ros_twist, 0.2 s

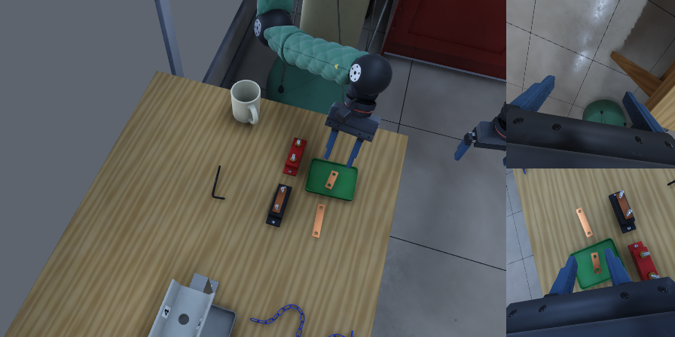R 896 -10 120, 52 -16 -84, -30 -95 0, 45. L 813 356 64, 0 0 -100, 0 -100 0, 110. Camera 1459 -139 1019, -49 -7 -87, -13 99 0

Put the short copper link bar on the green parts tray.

finished: true
